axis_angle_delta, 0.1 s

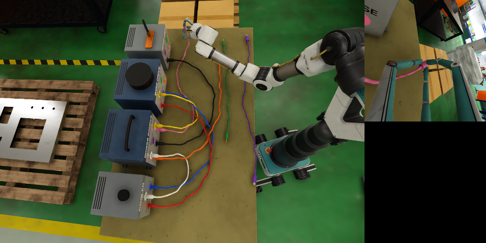R 422 -850 72, 25 -81 -53, -77 -50 40, 13, tips 0 -14 199, 9 5 197, -11 9 198. Base. Camera 580 96 1089, 2 -34 -94, -96 27 -12

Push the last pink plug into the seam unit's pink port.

position: 1.0 2.1 0.0; rotation: -0.03 -0.09 1.00 12.3; gripper: 0.0; thumb: 0.0 0.9 -0.3; index: -0.3 -0.1 0.0; middle: 1.0 -1.4 -0.5
base: 0.0 0.0 0.0
